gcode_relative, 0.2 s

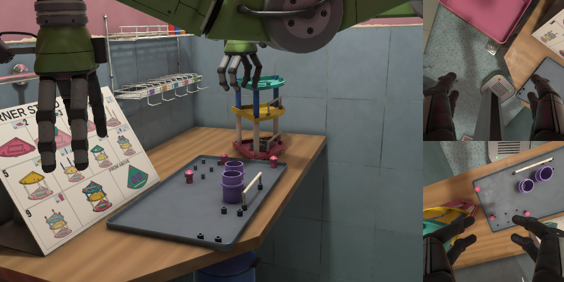R 524 -184 248, 1 1 -100, 1 100 1, 62, tips 18 -39 140, 18 39 140, -18 39 140, -18 -39 140. L 330 451 269, 0 0 -100, 71 -70 0, 126, tips 18 74 147, 18 -74 147, -18 -74 147, -18 74 147. Base. Camera -141 731 409, 63 -73 -27, -77 -64 -4

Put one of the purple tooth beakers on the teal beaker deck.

T1 G91 G1 X-15.2 Y30.0 Z-30.2 A-0.3 B0.0 C-7.7 S61.6
